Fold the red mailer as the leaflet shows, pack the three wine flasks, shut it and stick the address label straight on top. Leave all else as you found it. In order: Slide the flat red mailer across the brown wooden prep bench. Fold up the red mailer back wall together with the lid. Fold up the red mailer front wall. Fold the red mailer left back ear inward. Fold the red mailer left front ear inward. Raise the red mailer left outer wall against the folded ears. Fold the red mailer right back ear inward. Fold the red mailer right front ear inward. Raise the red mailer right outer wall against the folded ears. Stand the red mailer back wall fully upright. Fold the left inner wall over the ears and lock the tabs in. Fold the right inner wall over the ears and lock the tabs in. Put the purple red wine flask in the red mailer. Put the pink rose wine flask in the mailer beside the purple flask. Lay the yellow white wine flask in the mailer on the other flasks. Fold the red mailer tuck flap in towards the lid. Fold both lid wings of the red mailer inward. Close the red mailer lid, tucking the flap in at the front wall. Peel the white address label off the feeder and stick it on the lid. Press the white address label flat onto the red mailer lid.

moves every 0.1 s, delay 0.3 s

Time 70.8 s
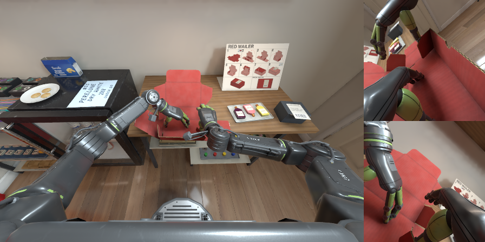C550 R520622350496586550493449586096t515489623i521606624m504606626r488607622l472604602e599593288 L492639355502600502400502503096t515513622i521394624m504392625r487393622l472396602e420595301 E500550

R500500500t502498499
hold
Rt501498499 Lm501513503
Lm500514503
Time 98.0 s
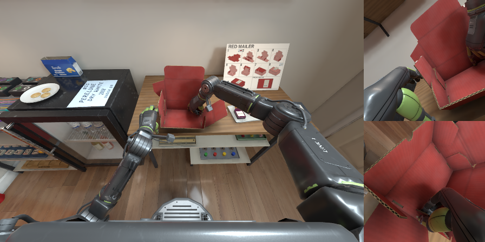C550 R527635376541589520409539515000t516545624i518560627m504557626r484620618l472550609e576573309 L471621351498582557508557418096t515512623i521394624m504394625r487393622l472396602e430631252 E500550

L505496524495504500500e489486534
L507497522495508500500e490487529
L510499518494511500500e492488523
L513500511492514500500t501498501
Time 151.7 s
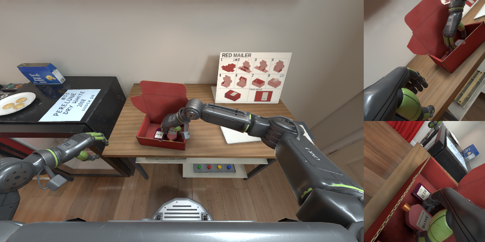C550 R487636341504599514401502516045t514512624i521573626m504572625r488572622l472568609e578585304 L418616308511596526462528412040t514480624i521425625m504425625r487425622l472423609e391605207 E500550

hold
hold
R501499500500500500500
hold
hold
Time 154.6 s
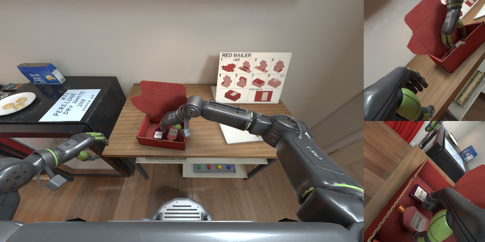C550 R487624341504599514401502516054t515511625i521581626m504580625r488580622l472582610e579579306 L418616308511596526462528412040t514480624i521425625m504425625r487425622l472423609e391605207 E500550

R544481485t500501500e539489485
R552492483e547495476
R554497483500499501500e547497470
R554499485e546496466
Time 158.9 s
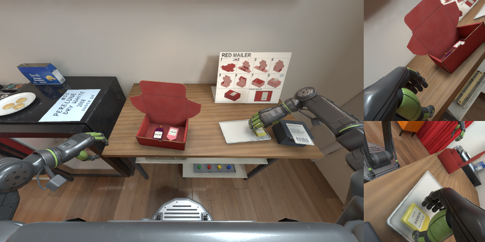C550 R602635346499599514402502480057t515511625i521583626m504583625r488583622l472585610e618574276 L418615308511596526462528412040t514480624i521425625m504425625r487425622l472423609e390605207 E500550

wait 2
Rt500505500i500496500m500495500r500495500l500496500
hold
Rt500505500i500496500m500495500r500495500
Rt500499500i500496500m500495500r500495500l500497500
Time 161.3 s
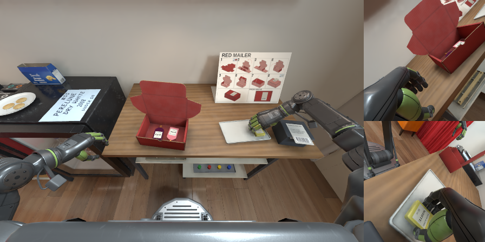C550 R602637346499599514402501480045t516517624i521578625m504576625r487575621l473574610e617575277 L418615308511596526462528412040t514480624i521425625m504425625r487425622l472423609e391605207 E500550

R499482499
R500475499
R500466499
R499457499
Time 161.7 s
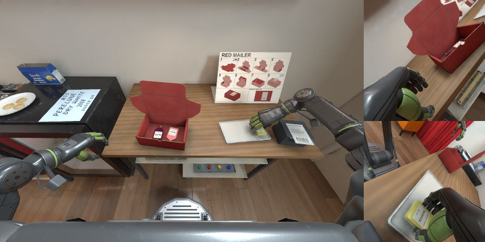C550 R602633346499599514402502480045t516516624i521578625m504576625r487574621l473574610e618573276 L418615308511596526462528412040t514480624i521425625m504425625r487425622l472423609e390605207 E500550

R491455497500501500500
R478460493500503500500
R465471489500505500500e509489487
R456484486500506500500
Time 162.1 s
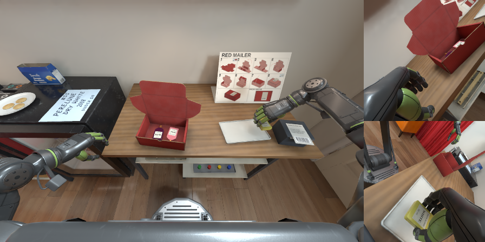C550 R602617345499599514402502480045t516516624i521578625m504576625r487574621l473574610e620568274 L418615308511596526462528412040t514480624i521425625m504425625r487425622l472423609e390605207 E500550

R451494484500507501500
R449499484500508501500
R449500485500508501500
R449500485500508501500
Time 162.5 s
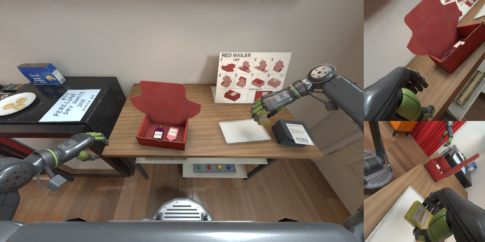C550 R586607341501599514401503487045t516516624i521578625m504576625r487574621l473574610e624565269 L418616308511596526462528412040t514480624i521425625m504425625r487425622l472423609e390605207 E500550

R449500485500508501500
R449500485500508501500e496501508
R449500486500507501500e493502513
R449500488500506501500e489504519
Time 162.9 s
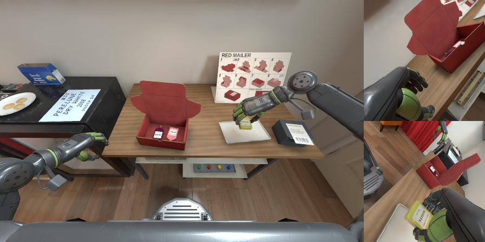C550 R563607335502599514400502500045t516516624i521578625m504576625r487574621l473574610e624566269 L418616308511596526462528412040t514480624i521425625m504425625r487425622l472423609e391605207 E500550

R448500491500506501500
R448500495500505501500
R448500499500504501500
R448502502500503500500
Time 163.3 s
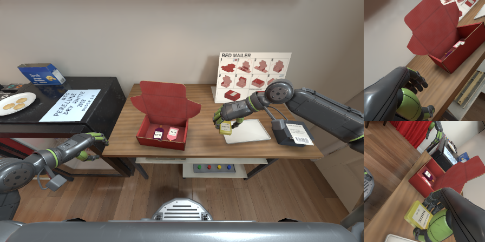C550 R541608329503599514401501510045t516516624i521578625m504576625r487574621l473574610e619568277 L418616308511596526462528412040t514480624i521425625m504425625r487425622l472423609e391605207 E500550

R448502505500502500500
R449501508500502500500
R450501510e458501531
R450502511
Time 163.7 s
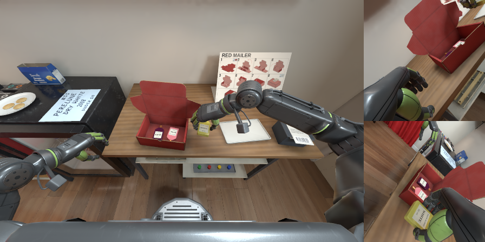C550 R517609330503599513401501515045t516516624i521578625m504576625r487574621l473574610e605572293 L418616308511596526462528412040t514480624i521425625m504425625r487425622l472423609e391605207 E500550

R450502511501500500500
R450501510
R457505509
R469511507500500500500
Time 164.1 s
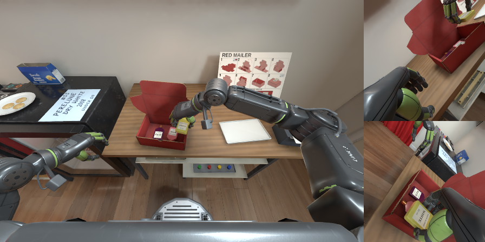C550 R495610335504599513401502517045t516516624i521578625m504576625r487574621l473574610e585572306 L418615308511596526462528412040t514480624i521425625m504425625r487425622l472423609e391605207 E500550

R483511504
R495505501
hold
hold
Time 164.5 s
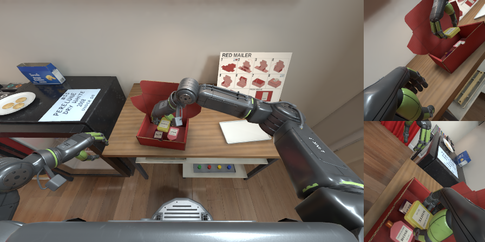C550 R478613339505599513401503517045t516516624i521578625m504576625r487574621l473574610e571574310 L418615308511596526462528412040t514480624i521425625m504425625r487425622l472423609e391605207 E500550

hold
Rt498514498r501498500
hold
R501498499
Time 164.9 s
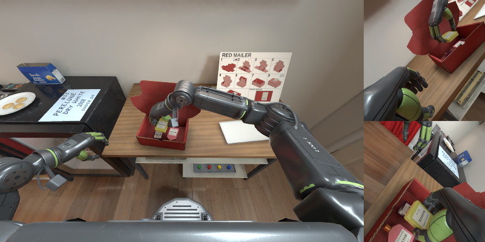C550 R477614339504599513401502517045t516516624i521578625m504576625r487574621l473574610e571574310 L418615308511596526462528412040t514480624i521425625m504425625r487425622l472423609e391605207 E500550

R502498499
hold
hold
hold
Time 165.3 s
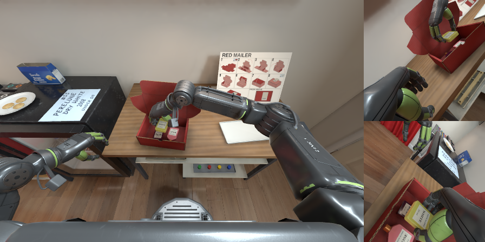C550 R477614339504599513401502517045t515516624i521577625m504576625r488575622l473574610e571574310 L418615308511596526462528412040t514480624i521425625m504425625r487425622l472423609e391605207 E500550

R501514499t501514498r500498500
R501529500
R502531500
R501525500
R501520499501499500500e499508497
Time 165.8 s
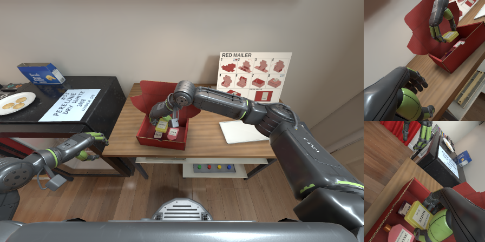C550 R477619339505599513401502517045t515516624i521577625m504576625r488575622l473574610e571578309 L418615308511596526462528412040t514480624i521425625m504425625r487425622l472423609e391605207 E500550

R501515499e499505498
R501512500e499505498
R501512499e499505498
R501506499
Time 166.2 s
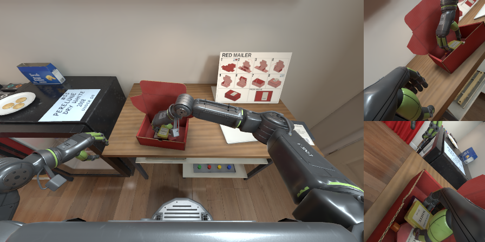C550 R477630339504599514401502516045t515516624i521577625m504576625r488575622l473574610e571582307 L418616308511596526462528412040t514480624i521425625m504425625r487425622l472423609e391605207 E500550

R501501499
hold
hold
Rt500507499i500497499m500497499r500499500
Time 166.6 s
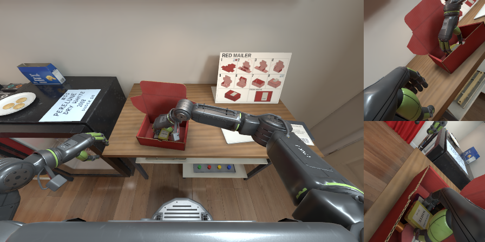C550 R477634339504599514401502516045t515516624i521577625m504576625r488575622l473574610e571584307 L418616308511596526462528412040t514480624i521425625m504425625r487425622l472423609e391605207 E500550

Rt500501500i500500501m500499500r500500501
Rt500498500i500502500m500502500r500502500l500502500
Rt500497500i500504500m500504500r500504500l500504500
Rl500504500
Ri500504500
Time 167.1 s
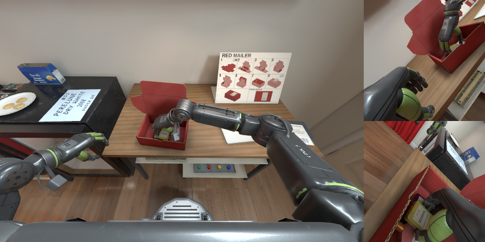C550 R477634339504599514401502516048t515514624i521577626m504576625r488575622l473574610e571584307 L418616308511596526462528412040t514480624i521425625m504425625r487425622l472423609e391605207 E500550

hold
Ri500504500
hold
Ri500504501
R501494499
R501483499
R501470499i501499500m500501500r500503500l500504500
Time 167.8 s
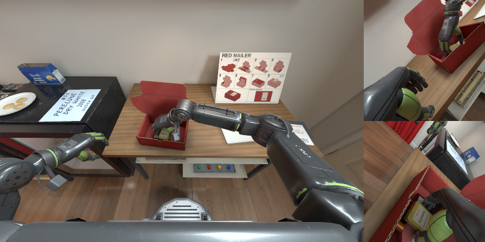C550 R477634339504599514401502516053t515512624i521581625m504580625r488579622l473578610e571584307 L418616308511596526462528412040t514480624i521425625m504425625r487425622l472423609e391605207 E500550

R501460499i500497499l500505500
R505455498500502500500
R511451498499505501500t500501500i500499500
R521454498499508503500
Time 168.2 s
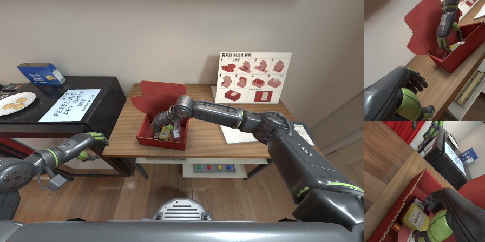C550 R478625339504599514401502516054t515512624i521583626m504580625r488580622l473580610e571579309 L418616308511596526462528412040t514480624i521425625m504425625r487425622l472423609e391605207 E500550

R534461497500512505500
R542467496499516506500e541487488
R544470496499517506500
R544471496499517506500
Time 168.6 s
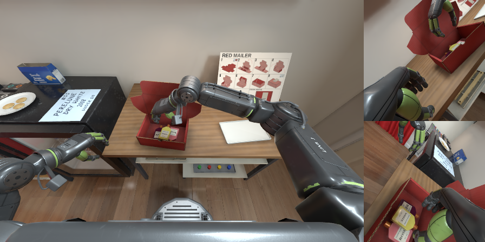C550 R484605338503599513403499525053t515513624i521581626m504581625r487581622l473583610e581571308 L418616308511596526462528412040t514480624i521425625m504425625r487425622l472423609e391605207 E500550

R544471496499517506500
R544471496499517506500
R545471496499517505500
R545471496499517505500
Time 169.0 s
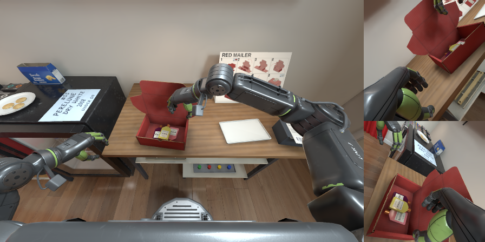C550 R503592337496599513414490549053t515513624i521581626m504581625r487581622l473583610e598566300 L418615308511596526462528412040t514480624i521425625m504425625r487425622l472423609e391605207 E500550

R544472496499518506500
R534478496499514505500
R516490498
hold
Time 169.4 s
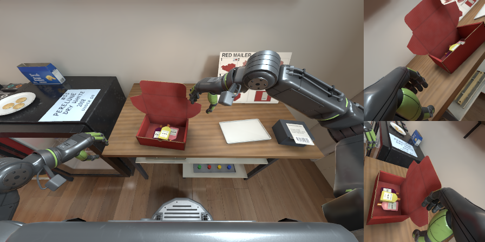C550 R522579335491599513431484570053t515513624i521581626m504581625r487581622l473583610e612561288 L418615308511596526462528412040t514480624i521425625m504425625r487425622l472423609e391605207 E500550

R499500501
hold
B498503498
B494513493
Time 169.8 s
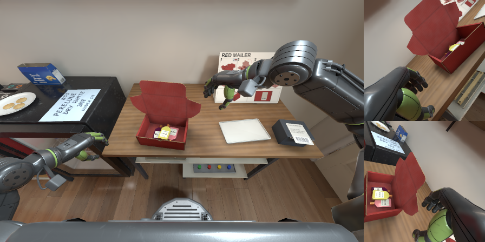C550 R528575334489598514438483576053t515513624i521581626m504581625r487581622l473583610e615560285 L418615308511596526462528412040t514480624i521425625m504425625r487425622l472423609e391605207 E500550

B488526487
B482538481
B477546476
B475551474
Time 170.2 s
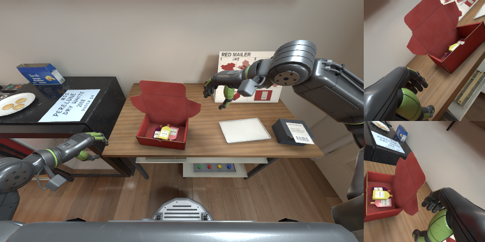C550 R528575334488598513438483576053t515513624i521581626m504581625r487581622l473583610e611560282 L417615308510596526462528412040t514480624i521425625m504425625r487425622l472423609e386605206 E500550

R500499499 B476552474
B478548475
B481540479
B486529485
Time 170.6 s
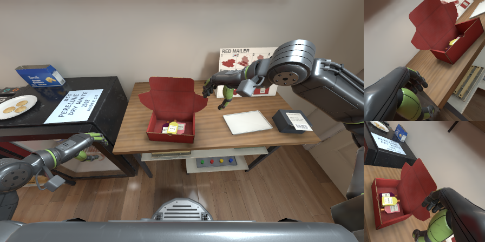C550 R528575334489598514437483576053t515513624i521581626m504581625r488581622l473583610e613560283 L418615308511596526462528412040t514480624i521425625m504425625r487425622l472423609e388605207 E500550

B492516491
hold
hold
hold
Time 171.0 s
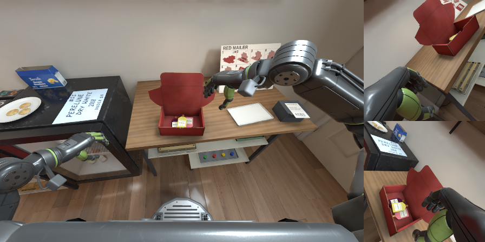C550 R529575335490599514438483576053t515513624i521581626m504581625r488581622l473583610e617560285 L419615308511596526462529412040t514480624i521425625m504425625r487425622l472423609e392605208 E500550

hold
hold
hold
hold
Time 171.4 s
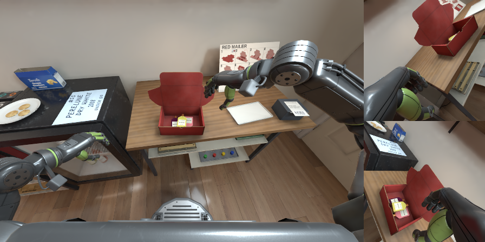C550 R528575334489598513438483576053t515513624i521581626m504581625r487581622l473583610e614560284 L418615308510596526462528412040t514480624i521425625m504425625r487425622l472423609e390605207 E500550

hold
hold
Lt504499500i500497500
Lt527486499i501484500m500489502r500496500
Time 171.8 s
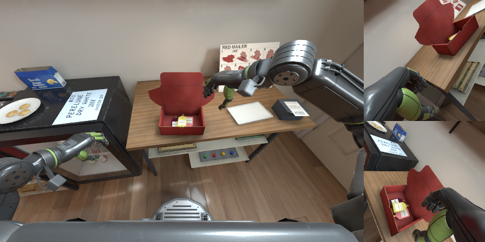C550 R528575334489599513438483576053t515513624i521581626m504581625r488581622l473583610e615560285 L418615308511596526462528412040t514480624i521425625m504425625r487425622l472423609e391605207 E500550

Lt548465487i503455490m500472503r499480501l497492499
Lt547446470i504447481m500439489r497461496l493477494
Lt521438457i504458478m501438478r496448485l490465485
Lt492448461m501457476r497459482l492470483
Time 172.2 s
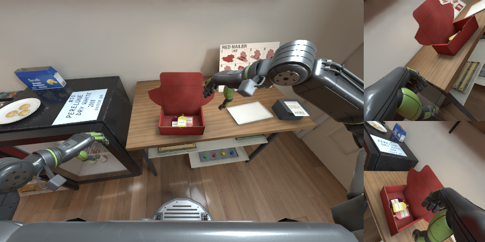C550 R528575334489599513438483576053t515513624i521581626m504581625r488581622l473583610e615560285 L418615308511596526462528412042t533473625i522413626m504418627r487422622l472423609e391605207 E500550

Lt485470478i501491492r498473481l496482487
Lt490488490i501493493m500494493r499487488l498492493
Lt495497499r499493493l499494494
Rt503501501i500503500 Lt497499501r500497497l499496495
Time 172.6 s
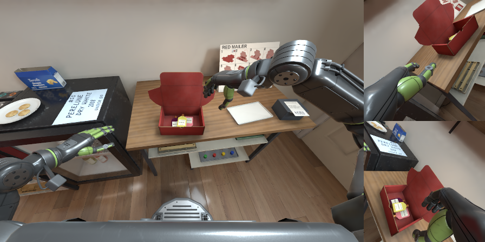C550 R528575334489599513438483576053t515513624i521581626m504581625r488581622l473583610e615560285 L418615308511596526462528412031t564403578i526363603m504350606r483365607l462385594e391605207 E500550

Rt527515499i501515499m500510502r500504500l500501499 Lt498500501
Rt549538488i503537491m500533501r499516500l498506498
Rt549559470i505551477m501553490r497535495l493519493
Rt521567457m501555477r496551481l490528487
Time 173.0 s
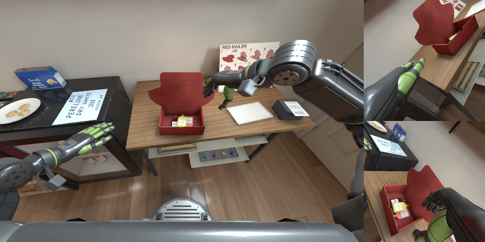C550 R528575334489599513438483576053t518514625i521583626m504581625r487582622l473583610e615560285 L418615308511596526462528412029t556396575i527357597m504347602r482355598l461378586e391605207 E500550

Rt492555461i502520485m501536478r496542478l490531479
Rt484531477i501509491r498519487
Rt488513492i501507493m500506494r499509492
Rt493504499m500503497r500505495l500503496
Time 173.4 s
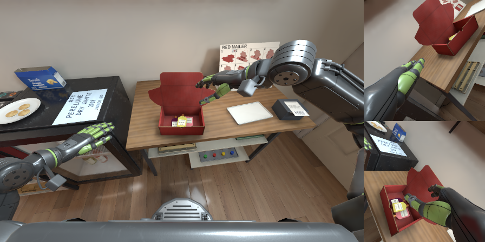C550 R528575334489599513438483576042t573582589i526635605m504643612r484629611l464608599e615560285 L418615308511596526462528412029t555396574i527357597m504347602r482355598l460378585e391605207 E500550

R496498503500502500500 L509501504
R487495510498506501500t498501500 L528505513500499499500
R479493516497510502500 L542508521499498498500
R477492518497511502500 L547509523499498497500e507523540
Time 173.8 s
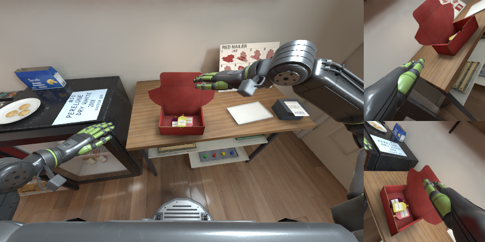C550 R528575335489599513438483576030t557603575i527644596m504653602r483644599l460622586e614560286 L418615308511596526462528412029t555396574i527357597m504347602r482355598l460378585e390606208 E500550

R477491518498511502500t501500500 L547509523500498497500e518528541
R478491517498511503500 L548508522500498497500e525528541
R478491516498510503500t501500500 L548508521e531526539
R478493517498510502500t499500500 L549508520500499498500e537525536
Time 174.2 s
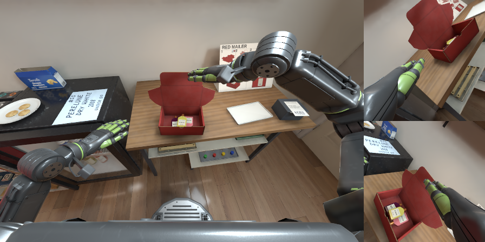C550 R518572342488599511452485586030t556604575i527644596m504653602r483645598l461623585e603558297 L439620318513596525466528410029t555396574i527357597m504347602r482355597l460378585e394615224 E500550

R480494519498510502500t499500500 L550506515499499498500e540523531
R482497520499508502500t499500500 L551503506500499498500
R485500521499506501500 L550502498
R489503522499504501500 L546503494
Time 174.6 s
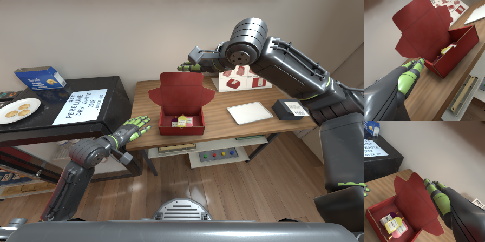C550 R508569351486599509467487593030t556603575i527644596m504653602r483645598l461623585e591555305 L461624326515596524468528409029t555396574i527357597m504347602r482355597l460378585e410626240 E500550

R492506521500503501500 L534508494500500500500
R495510518 L517518496
R497512514 L505522498
R498513509 L500518499
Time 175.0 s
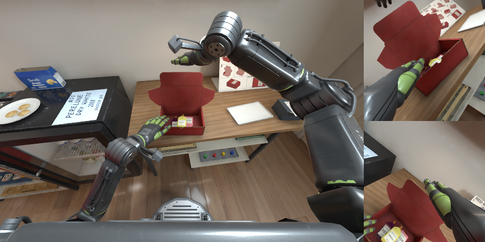C550 R503570360486599508473488596030t556604575i527644596m504653602r483645598l461623585e583555309 L479625325516596525469529409029t555396574i527357597m504347602r482355597l460378585e425631243 E500550

R498514504 L499514499
R500515500 L499513499
R501514492501500500500 L500511499
R501510482503500500500 Ll499502502
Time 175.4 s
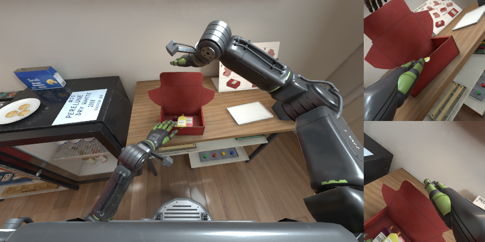C550 R502576366486599508474488596030t556604575i527644596m504653602r483645598l461623585e581558309 L482633324516596525469529409029t555396574i527357597m504347602r482355597l460377585e425631238 E500550

R500507476505500500500e511504495 Ll499504505
R500507474506500500500 Li500502502l499505506
R500509477509500500500 Ll499505507
R500513483514500500500i500499501 Ll499506507
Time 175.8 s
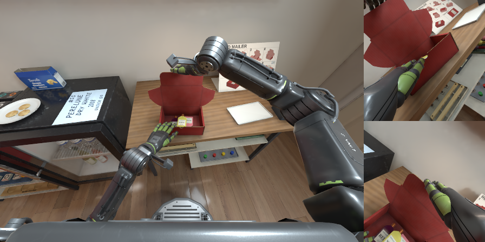C550 R502582361485598512474485595030t556604575i527644596m504653602r483645598l461623585e585562308 L482636325516595527469531410030t555396574i527355595m504347602r482355597l460374580e424631236 E500550

R500516489517500500500 Li500502502l499505507
R500516493517500500500
R500516498517500500500i499498502l499499501 L499505499i500502503l499506507
R499516504516500499500
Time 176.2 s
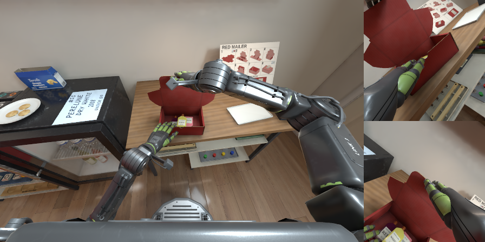C550 R502586353485595529474468591030t556604575i527644596m504653602r483645598l461623584e589568305 L482635325516595528469531410030t555396574i527356595m504347602r482355597l460374581e424631236 E500550

R500516508514500499500i499498503 Li500503503l499507507
R500518511511500500500e502515494 Ll499507508
R500521512508500500500e501512495 Li501503503l499509509
R500525513505501499500l500498503
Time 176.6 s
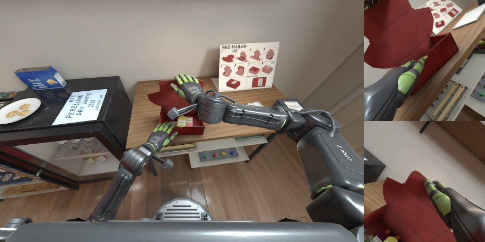C550 R501591354486583553474445579030t556604575i526645595m504653602r483645598l460624583e591576302 L482635325516595528469531410030t555396574i526355596m504347602r482355597l460374582e424631237 E500550

R501531515501501499500i500493508r500499501l501496505 Li501503503l499509510
R501538517498501499500i500492509r500498502l501495507 Ll499508509
R501536518499500499500i501493508m500499502l501496505 Ll500509509
R500529515501500500500i500495506m500500501l500497504 Ll499509509
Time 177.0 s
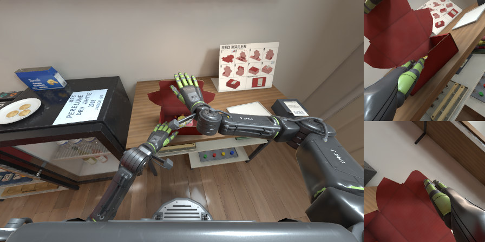C550 R501595359485573567474432568032t556604575i526648591m504655600r482646596l459626580e591581301 L482635326516595528469531410029t555396574i526357597m504347602r482355597l460376583e424631238 E500550

R500525512502500500500r500501500 Ll499510509
R500521509502500500500i500497503m500501498e496509497 Li502502503l497508508
R500517507501501499500l499500500 Li502502503l497508507
R500510504500501499500i500498502l500501499 Ll496507506
